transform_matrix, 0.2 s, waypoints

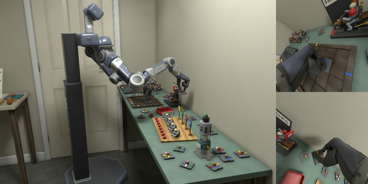R 598 -355 165, 0 0 -100, 99 -12 0, 2, tips 15 34 124, 16 59 126, 7 44 65, -10 42 57, -22 42 52. L 467 -60 35, 2 0 -100, -82 -57 -2, 2, tips 16 -34 125, 16 -58 126, 7 -44 65, -10 -42 57, -22 -41 53. Base. Camera -301 -1665 566, 38 89 -25, 92 -39 -2
right matrix: 0.115 0.993 -0.001 0.598 0.993 -0.115 -0.002 -0.355 -0.002 0.000 -1.000 0.165; gripper: 0.002; thumb: 0.015 0.034 0.124; index: 0.016 0.059 0.126; middle: 0.007 0.044 0.065; ring: -0.010 0.042 0.057; little: -0.022 0.042 0.052
left matrix: 0.567 -0.824 0.018 0.467 -0.824 -0.567 0.002 -0.060 0.008 -0.016 -1.000 0.035; gripper: 0.002; thumb: 0.016 -0.034 0.125; index: 0.016 -0.058 0.126; middle: 0.007 -0.044 0.065; ring: -0.010 -0.042 0.057; little: -0.022 -0.041 0.053
base: 0.000 0.000 0.000

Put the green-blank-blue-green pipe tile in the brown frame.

right matrix: 0.115 0.993 -0.001 0.598 0.993 -0.115 -0.003 -0.355 -0.003 0.000 -1.000 0.165; gripper: 0.000; thumb: 0.016 0.042 0.122; index: 0.017 0.051 0.124; middle: 0.006 0.044 0.066; ring: -0.011 0.042 0.057; little: -0.021 0.041 0.052
left matrix: 0.567 -0.824 0.005 0.468 -0.824 -0.567 0.006 -0.061 -0.002 -0.008 -1.000 0.034; gripper: 0.000; thumb: 0.016 -0.042 0.123; index: 0.017 -0.052 0.123; middle: 0.006 -0.044 0.065; ring: -0.010 -0.043 0.057; little: -0.021 -0.041 0.053
